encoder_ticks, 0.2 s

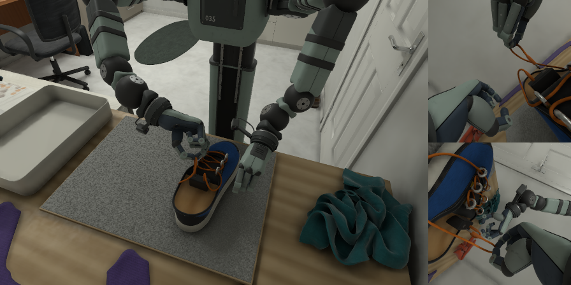R joints 100 11 46 69 -24 -21 -145, 622 98 189, 71 55 -44, -61 80 1, 0, tips 15 32 91, 16 43 92, 5 37 54, -8 35 48. L joints 115 19 6 103 -28 51 -34, 620 189 114, 54 -18 -82, -83 0 -55, 7, tips 15 -26 91, 15 -54 92, 5 -36 62, -8 -34 55. Torso joints 742. Base. Camera 939 224 582, -68 -19 -71, -30 95 3
3190,2173,2568,2832,1777,1803,397,0,15,32,91,16,43,92,5,37,54,-8,35,48,3354,2263,2118,3221,1731,2626,1656,7,15,-26,91,15,-54,92,5,-36,62,-8,-34,55,742,0,0,2048

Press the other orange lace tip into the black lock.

3187,2173,2565,2835,1774,1807,394,0,15,38,88,17,37,89,5,37,54,-8,35,49,3354,2263,2118,3221,1730,2626,1656,6,15,-26,91,15,-54,92,5,-36,62,-8,-34,55,742,0,0,2048
